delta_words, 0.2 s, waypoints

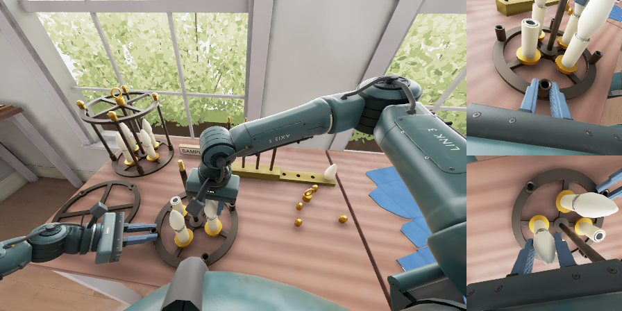R -58 401 250, -14 99 2, -98 -14 10, 34. L -233 489 227, 80 50 33, 38 0 -93, 20. Base. Camera 522, 0 66 75, 100 0 0

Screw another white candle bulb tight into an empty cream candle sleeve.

R left 1 down 1 near 1 cw 26 close 7 L away 1 tipaway 0 close 5 B500500500
